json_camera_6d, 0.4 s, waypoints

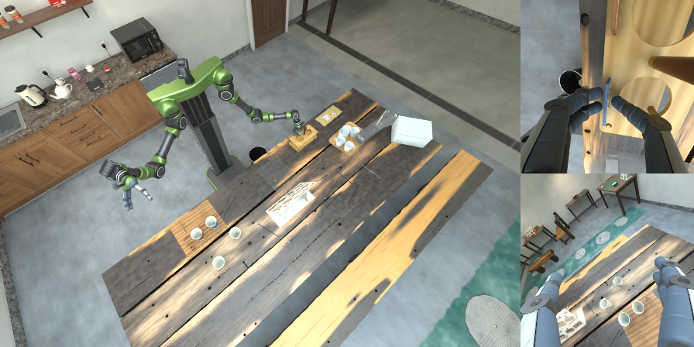R -626 152 1122, 41 91 8, -88 38 29, 126, tips 0 -75 146, 12 74 147, -12 74 147. L 352 -393 2130, -1 36 93, 63 73 -28, 11, tips 0 15 145, 12 -14 146, -12 -14 146. Base. Camera 1850, -6 -46 -89
{"right": {"position": [-0.626, 0.152, 1.122], "rotation": [-0.229, 0.188, -0.955, -0.882, 0.376, 0.286], "gripper": 0.126, "thumb": [0.000, -0.075, 0.146], "index": [0.012, 0.074, 0.147], "middle": [-0.012, 0.074, 0.147]}, "left": {"position": [0.352, -0.393, 2.130], "rotation": [0.779, -0.581, 0.238, 0.627, 0.728, -0.276], "gripper": 0.011, "thumb": [0.000, 0.015, 0.145], "index": [0.012, -0.014, 0.146], "middle": [-0.012, -0.014, 0.146]}, "base": [0.000, 0.000, 0.000]}

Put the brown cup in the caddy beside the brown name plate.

{"right": {"position": [-0.626, 0.152, 1.122], "rotation": [-0.229, 0.189, -0.955, -0.881, 0.376, 0.286], "gripper": 0.126, "thumb": [0.000, -0.075, 0.146], "index": [0.012, 0.074, 0.147], "middle": [-0.012, 0.074, 0.147]}, "left": {"position": [0.351, -0.396, 2.125], "rotation": [0.779, -0.581, 0.238, 0.627, 0.728, -0.276], "gripper": 0.034, "thumb": [0.000, 0.029, 0.146], "index": [0.012, -0.028, 0.147], "middle": [-0.012, -0.028, 0.147]}, "base": [0.000, 0.000, 0.000]}
